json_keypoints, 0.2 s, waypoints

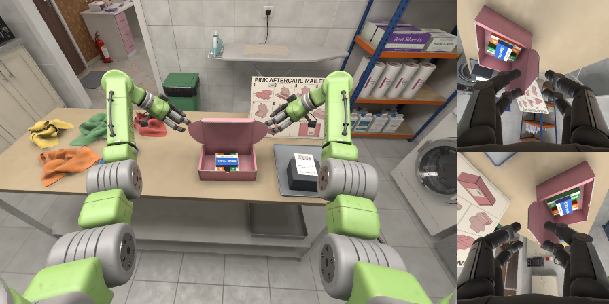R 736 -174 1036, 31 57 -76, -88 47 0, 37, tips 18 -27 147, 18 27 147, -18 26 146, -18 -26 147. L 735 189 1037, 29 -58 -76, 87 50 -5, 39, tips 18 27 147, 18 -27 147, -18 -27 147, -18 27 147. Base. Head 0 46. Camera 116 1 1514, 69 1 -72, 1 -100 0
{"right": {"points": [699.8, -242.9, 1127.7, 761.7, -187.7, 1036.4, 711.0, -160.9, 1036.3], "thumb": [18.3, -26.8, 146.8], "index": [18.4, 26.6, 146.5], "middle": [-18.4, 26.3, 146.3], "ring": [-18.4, -26.4, 146.5]}, "left": {"points": [699.9, 258.4, 1128.8, 759.9, 203.2, 1036.0, 709.2, 174.1, 1039.0], "thumb": [18.2, 27.2, 146.8], "index": [18.4, -27.4, 147.0], "middle": [-18.4, -27.3, 146.9], "ring": [-18.4, 26.9, 146.9]}, "base": [0.0, 0.0, 0.000], "head": [0.008, 0.807]}

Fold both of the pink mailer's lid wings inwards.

{"right": {"points": [699.9, -242.9, 1127.4, 762.2, -187.8, 1036.1, 710.9, -160.7, 1036.0], "thumb": [18.3, -26.5, 146.7], "index": [18.4, 27.0, 146.6], "middle": [-18.4, 26.7, 146.4], "ring": [-18.4, -26.8, 146.6]}, "left": {"points": [701.5, 257.4, 1129.1, 763.4, 202.5, 1037.4, 711.7, 175.2, 1037.4], "thumb": [18.2, 27.4, 146.8], "index": [18.4, -27.3, 147.1], "middle": [-18.4, -27.1, 146.9], "ring": [-18.4, 26.7, 146.9]}, "base": [0.2, 0.1, 0.000]}
